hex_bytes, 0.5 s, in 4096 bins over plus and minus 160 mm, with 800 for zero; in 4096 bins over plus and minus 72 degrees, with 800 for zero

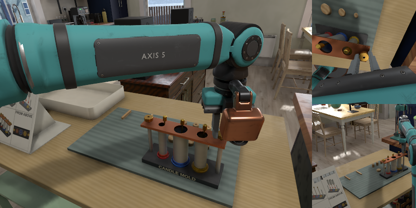R 157 312 406, 0 100 0, 100 0 -5, 26. Camera 489, -2 48 88, 100 5 0

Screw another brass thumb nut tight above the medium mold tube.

7FE7FB8028007FCBF4D95
